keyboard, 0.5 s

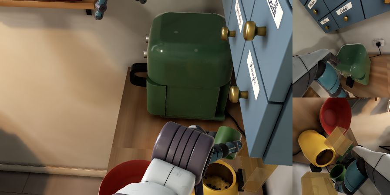R 168 593 469, 81 39 43, -58 57 58, 49, tips 21 24 153, 29 95 154, 5 91 154. L -74 428 821, 0 100 0, -77 0 -64, 119, tips 21 13 152, 30 -130 154, 6 -130 154. Camera 879, -1 69 73, 100 1 0

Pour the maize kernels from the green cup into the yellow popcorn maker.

R> d4 r6 w11 k20 l3 x15 L> s1
